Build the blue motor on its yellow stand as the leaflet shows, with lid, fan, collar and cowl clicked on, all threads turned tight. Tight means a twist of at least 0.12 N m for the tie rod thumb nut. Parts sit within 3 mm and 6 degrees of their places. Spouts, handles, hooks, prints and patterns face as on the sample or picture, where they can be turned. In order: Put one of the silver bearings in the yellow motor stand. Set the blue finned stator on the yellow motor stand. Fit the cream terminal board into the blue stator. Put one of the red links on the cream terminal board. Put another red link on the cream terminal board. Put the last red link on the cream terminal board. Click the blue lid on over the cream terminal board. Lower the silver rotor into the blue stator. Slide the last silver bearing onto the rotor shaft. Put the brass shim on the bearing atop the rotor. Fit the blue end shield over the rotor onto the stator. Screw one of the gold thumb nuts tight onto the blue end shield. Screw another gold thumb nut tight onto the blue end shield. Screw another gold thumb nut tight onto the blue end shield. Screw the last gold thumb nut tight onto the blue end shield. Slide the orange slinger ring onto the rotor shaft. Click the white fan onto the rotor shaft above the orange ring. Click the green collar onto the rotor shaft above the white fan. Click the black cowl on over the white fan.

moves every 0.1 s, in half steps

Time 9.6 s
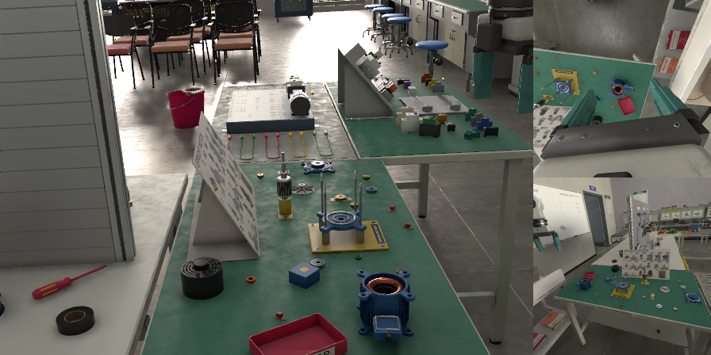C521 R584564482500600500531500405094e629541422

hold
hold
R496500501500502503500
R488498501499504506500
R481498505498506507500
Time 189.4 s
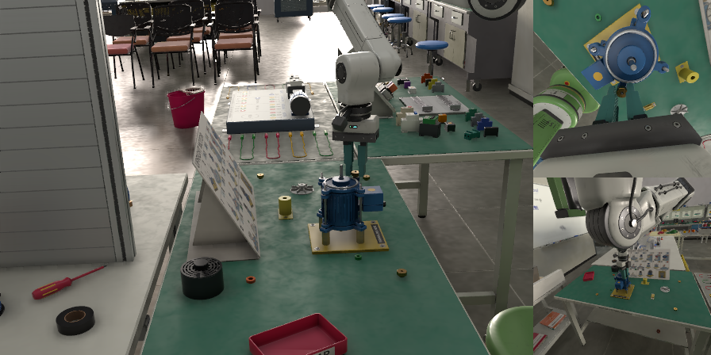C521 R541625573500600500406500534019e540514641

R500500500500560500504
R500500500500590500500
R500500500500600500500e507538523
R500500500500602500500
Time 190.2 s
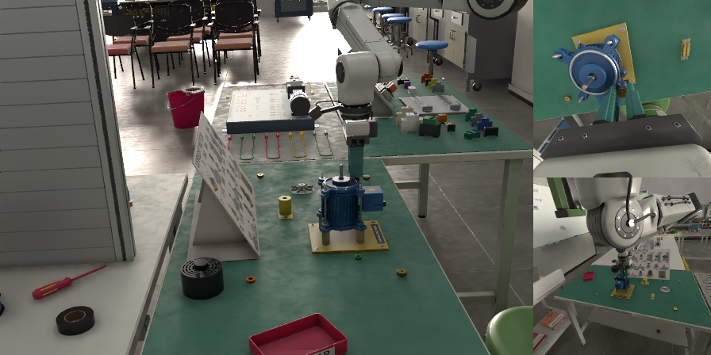C521 R541625573500600500512500599018e543529650

R500500500500604500500
R500500500500582500500
R500500500500542500500
hold
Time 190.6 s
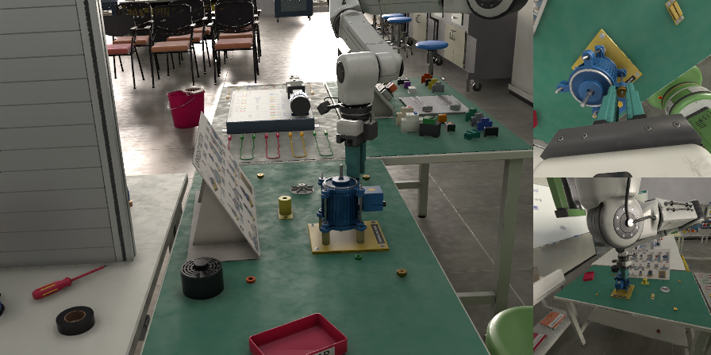C521 R541625573500600500554500584018e545535653

hold
hold
hold
R500500500500530500500e504510505
R501500502500556500500
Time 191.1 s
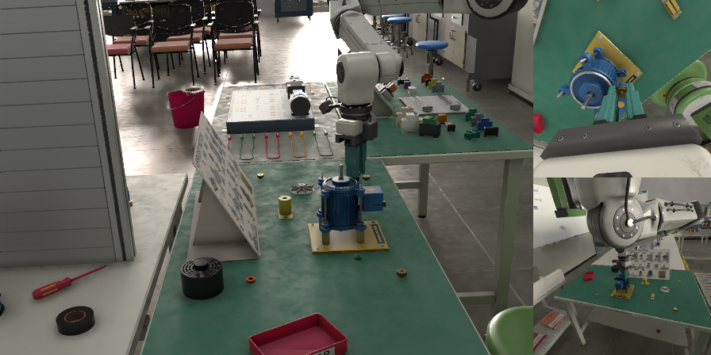C521 R541625573500600500565500576018e546536654

R501500502500546500500
hold
hold
R500500500500502500500
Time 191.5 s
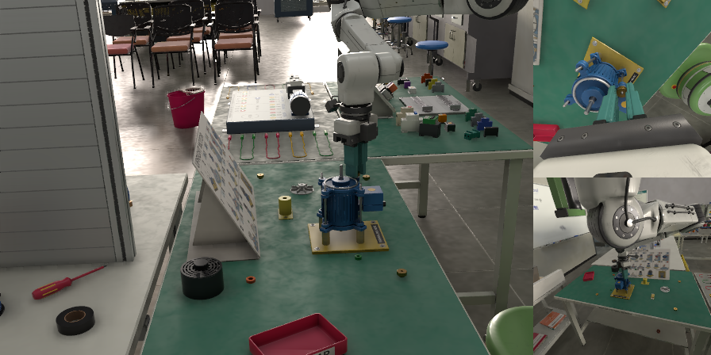C521 R541625573500600499575500566018e546539655

hold
hold
R501500502500538500500
R501500502500576500500e508526506
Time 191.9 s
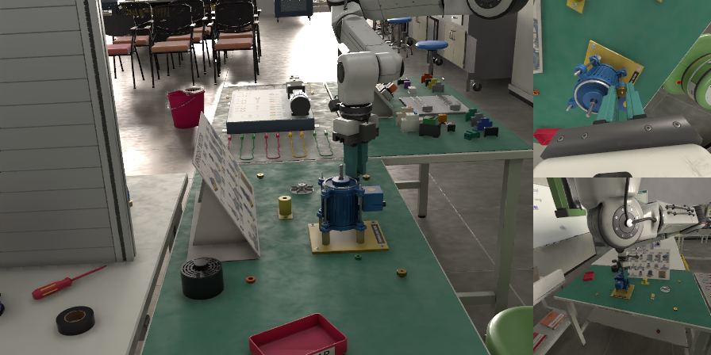C521 R541625573500600499585500552018e547540655

R501500502499594498500
R501500502499596498500
R501500502501598498500
R501500502502598499500
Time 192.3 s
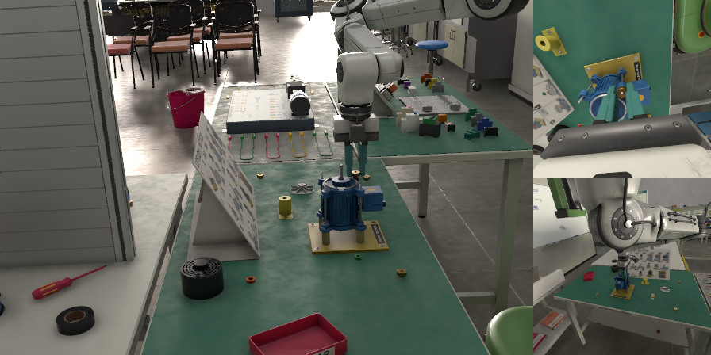C521 R541625573500600500599500488019e550548657

R500500500500598500500
R500500500500596500500e516542504
R500500500500596500500
R500500500500590500500
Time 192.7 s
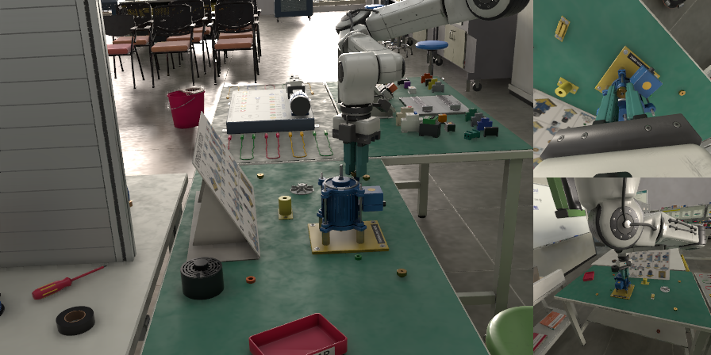C521 R541625573500600500570500428018e553557658

R498500501500558500500
R498500501500526500500
hold
hold
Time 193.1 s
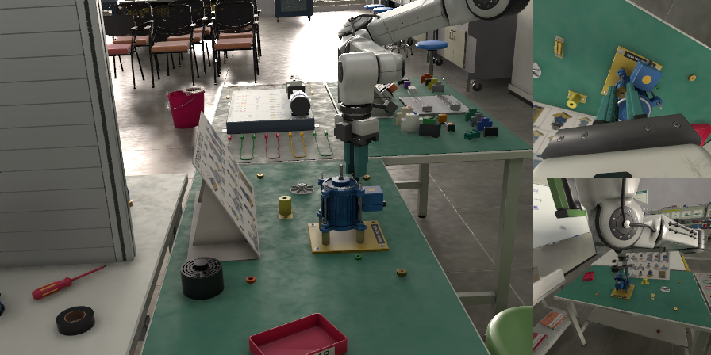C521 R541625573500600500556500417018e555561658

R498500501500500500510
R498500501500500500507
hold
hold
hold
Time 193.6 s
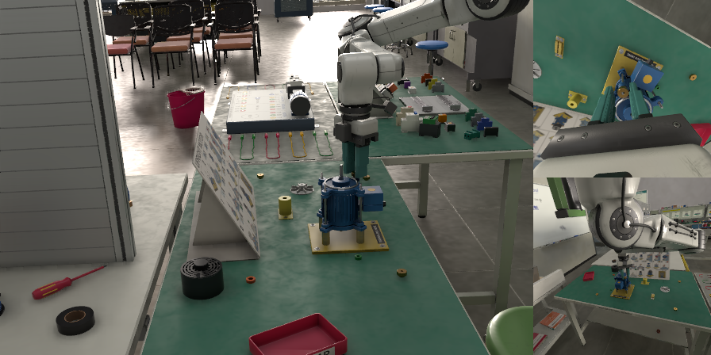C521 R540625573500600500555500417028e555561658

hold
hold
hold
hold
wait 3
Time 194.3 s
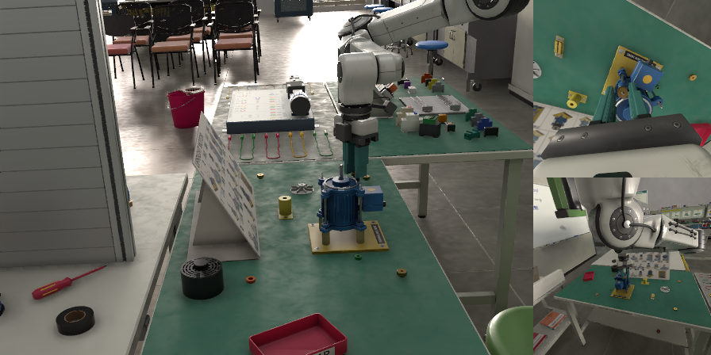C521 R541625573500600500556500417025e555561658

R502466491500484500512
R502434479500464500500e468448482
R503424451500446500500e449438459
R506440426500436500500e438448430
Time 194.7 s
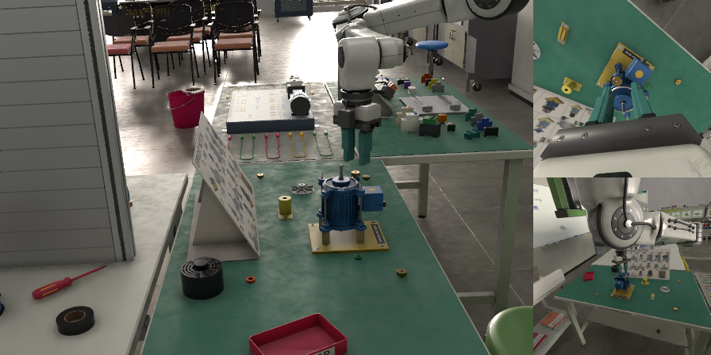C521 R541615568500600500573500431037e549553654

R509474408500432500500
R512508403500430500500
R517540406500430500500
R519558415500430500500
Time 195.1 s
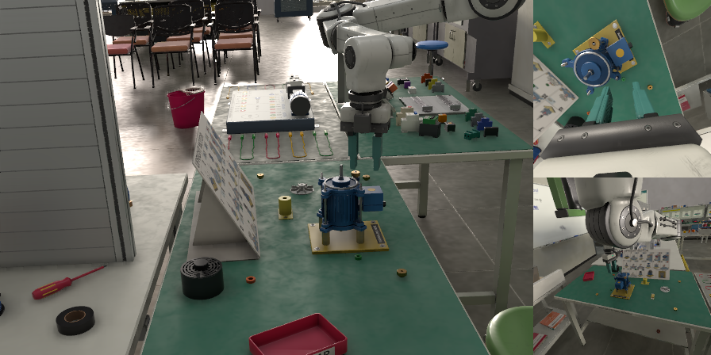C521 R543614551500600500595500469037e538551635

R524572424500430500500e478526417
R526578430500430500500e483524420
R527580434498430501500e490528422
R530580437498432501500e495530424
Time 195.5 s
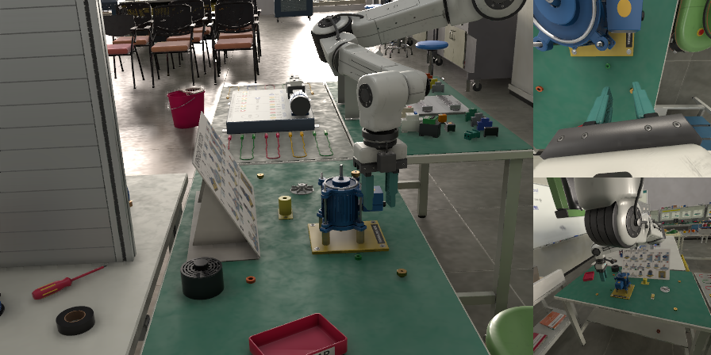C521 R548631534501600501597499525037e534556617

R532582439498432501500e499530425
R533580442498432501500e503528422
R529572450498440501500
R522556462499452502500
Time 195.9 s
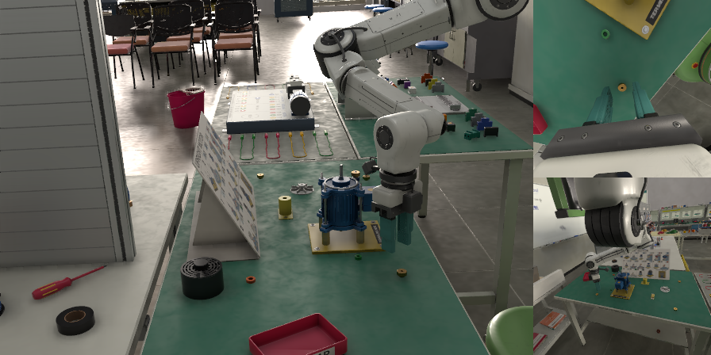C521 R554646523501600500578499563037e534562601

R512532478498472501500
R506512492500490500500
R500500500
hold
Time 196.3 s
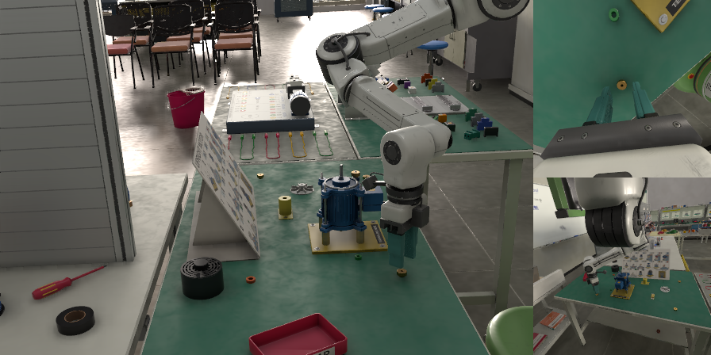C521 R556652519500600500566500575037e535564597

hold
R500516500
R499532498
R500540500
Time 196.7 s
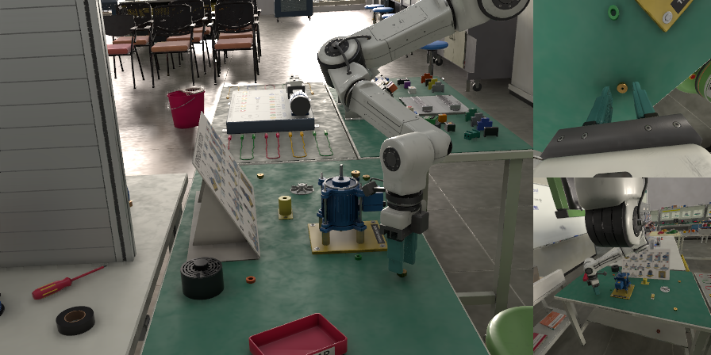C521 R556656519500600500566500575037e536566597

R500534500
R500520500
R502506499
hold
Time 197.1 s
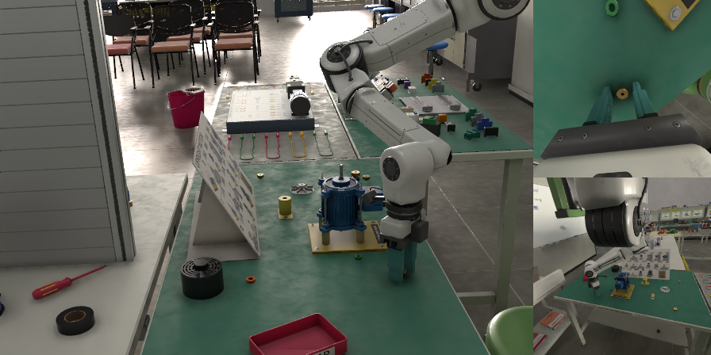C521 R556660519500600500566500575037e537569596

R500498500498500501463
hold
R500500500500500500500
hold
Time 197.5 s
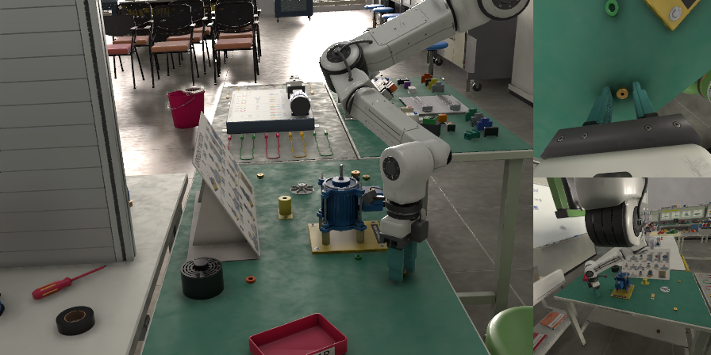C521 R556660519500600500566500575037e537569597

hold
hold
hold
hold
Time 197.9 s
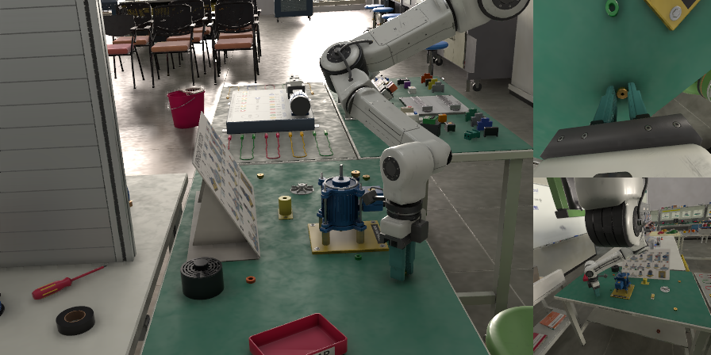C521 R556660519500600500566500575019e537569597

hold
hold
hold
hold
R492466509500476500500
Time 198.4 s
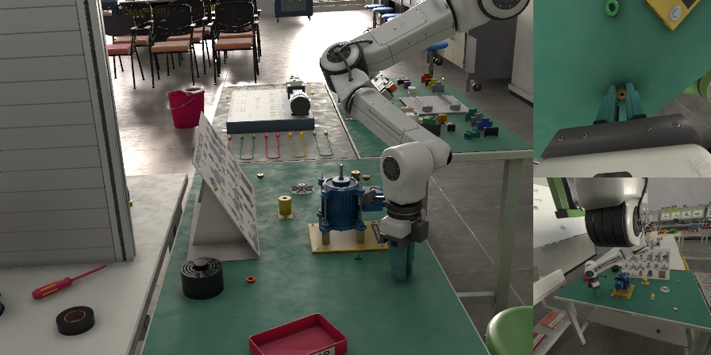C521 R556659519500600500565500576018e537569597

R483434520500450500500e473426514
R468420532500430500500e468402526
R458428543500418500500e473398535
R452430549500412500500
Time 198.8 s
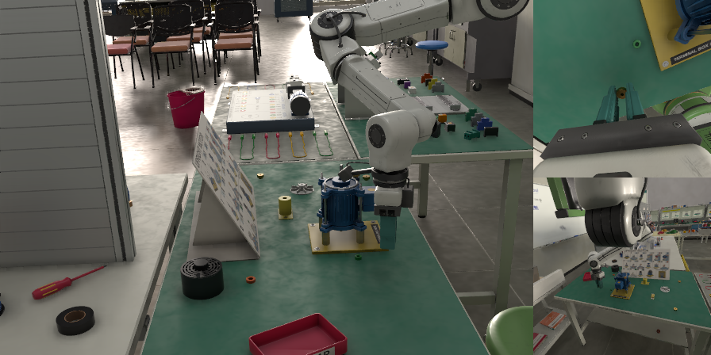C521 R549644526500600499518501598018e531551602

R450430550502412499500
R450430550502412499500
R450432550500412500500e500402544
R450432550500412500500
